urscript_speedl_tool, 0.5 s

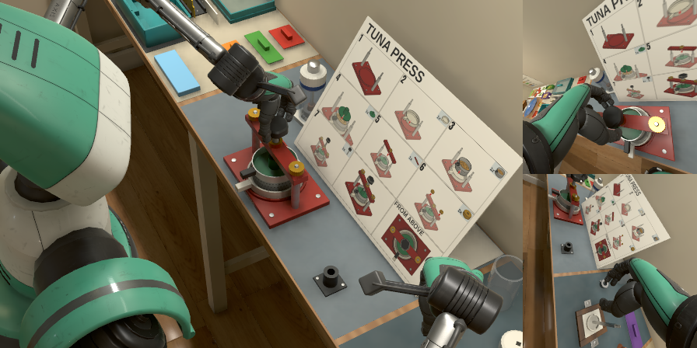R 225 871 532, 0 100 -1, 22 1 98, 34, tips 15 22 124, 23 71 126, 6 71 125, -10 40 66, -21 39 60. L 17 887 933, 1 100 -1, -49 0 -87, 51, tips 15 -14 125, 24 -80 126, 7 -79 125, -10 -40 66, -21 -40 59. Base. Camera 1041, -1 74 68, 100 1 0

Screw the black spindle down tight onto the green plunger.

speedl(in_tool([0.000, 0.000, 0.000, 0.00, 0.00, 0.00]), a=5) # right
rq_move(165) # right
set_thumb([0.000, 0.000, 0.000]) # right
set_index([0.000, 0.000, 0.000]) # right
set_middle([0.000, 0.000, 0.000]) # right
set_ring([0.000, 0.000, 0.000]) # right
set_little([0.000, 0.000, 0.000]) # right
speedl(in_tool([-0.001, 0.000, 0.000, 0.01, 0.00, -2.18]), a=5) # left
rq_move(119) # left
set_thumb([0.000, 0.000, 0.000]) # left
set_index([0.000, 0.000, 0.000]) # left
set_middle([0.000, 0.000, 0.000]) # left
set_ring([0.000, 0.000, 0.000]) # left
set_little([0.000, 0.000, 0.000]) # left
set_base([0.000, 0.000, 0.000])
